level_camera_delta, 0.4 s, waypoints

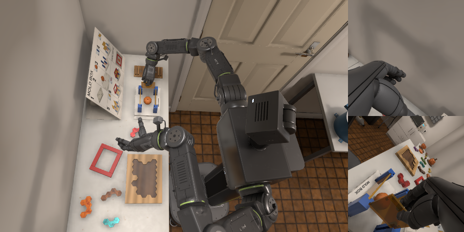R 28 1297 772, -20 98 -9, 1 -9 -100, 0, tips 13 33 104, 20 43 105, 6 43 105, -8 34 51, -17 32 45. L -36 864 327, -46 52 72, 68 -31 66, 81, tips 13 10 103, 18 -89 104, 3 -90 105, -11 -90 102, -24 -88 86. Base. Camera 1432, 12 91 41, 99 -13 0

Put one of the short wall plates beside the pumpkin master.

R505515500500500505500t504528485i495486492m498486491r500500501l500500500 L500500500500500500500 B500500500
